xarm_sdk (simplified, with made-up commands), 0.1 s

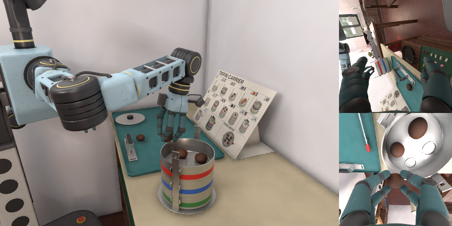R 315 -466 195, -23 9 -97, -31 -95 -1, 19, tips 19 -18 131, 19 17 131, -19 18 131, -19 -18 130. L 218 5 107, -20 -89 -42, 27 36 -89, 112, tips 19 66 131, 19 -66 131, -19 -66 131, -19 66 131. Base. Camera -61 -971 523, 56 74 -38, 79 -61 -1
right.set_servo_cartesian([314.7, -465.6, 195.0, -179.4, 14.2, -18.0])
right.set_gripper_position(146)
right.move_thumb(18.8, -17.9, 130.5)
right.move_index(18.6, 17.4, 130.6)
right.move_middle(-18.6, 17.8, 130.6)
right.move_ring(-18.6, -18.3, 130.4)
left.set_servo_cartesian([217.7, 4.8, 107.0, -115.3, 9.7, 162.8])
left.set_gripper_position(850)
left.move_thumb(18.6, 66.1, 131.0)
left.move_index(18.6, -66.1, 131.0)
left.move_middle(-18.6, -66.0, 131.1)
left.move_ring(-18.6, 66.1, 131.0)
base.move(0.0, 0.0, 0.0)

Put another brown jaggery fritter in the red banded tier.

right.set_servo_cartesian([301.8, -507.7, 190.3, -180.1, 15.3, -17.7])
right.set_gripper_position(124)
right.move_thumb(18.7, -17.0, 130.2)
right.move_index(18.6, 15.8, 130.3)
right.move_middle(-18.6, 15.7, 130.0)
right.move_ring(-18.6, -16.9, 130.0)
left.set_servo_cartesian([217.7, 4.8, 107.0, -115.2, 9.7, 162.8])
left.move_middle(-18.6, -66.1, 131.0)
